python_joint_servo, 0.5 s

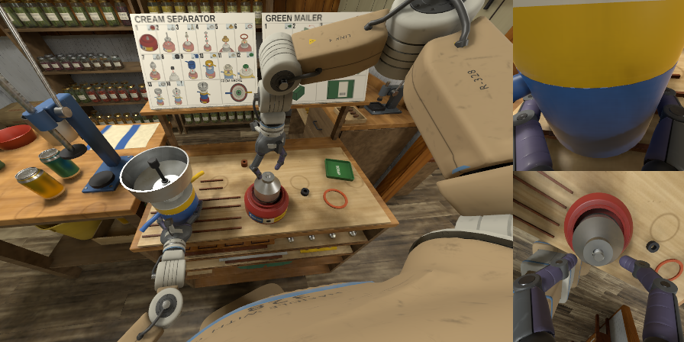R joints 117 23 -117 97 -71 22 -118, 412 -218 211, 0 0 -100, 18 -98 0, 53, tips 0 -35 146, 0 34 147. L joints 12 7 -58 77 43 -11 109, 506 90 52, 97 -16 -18, -16 -99 0, 126, tips 0 73 146, 0 -72 146. Torso joints 537. Base. Head -24 47. Camera 91 -33 607, 62 -28 -73, -41 -91 0
right.servo_j([2.043, 0.403, -2.044, 1.692, -1.241, 0.380, -2.066])
right.gripper.move(0.053)
right.move_thumb(0.000, -0.035, 0.146)
right.move_index(0.000, 0.034, 0.147)
left.servo_j([0.205, 0.122, -1.016, 1.344, 0.758, -0.186, 1.899])
left.gripper.move(0.126)
left.move_thumb(0.000, 0.073, 0.146)
left.move_index(0.000, -0.072, 0.146)
torso.move(0.537)
base.move(0.000, 0.000, 0.000)
head.move(-0.419, 0.819)

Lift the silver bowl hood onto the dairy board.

right.servo_j([1.984, 0.404, -2.060, 1.696, -1.206, 0.320, -2.058])
left.servo_j([0.205, 0.120, -1.017, 1.341, 0.761, -0.183, 1.899])
left.gripper.move(0.114)
left.move_thumb(0.000, 0.026, 0.150)
left.move_index(0.000, -0.003, 0.144)
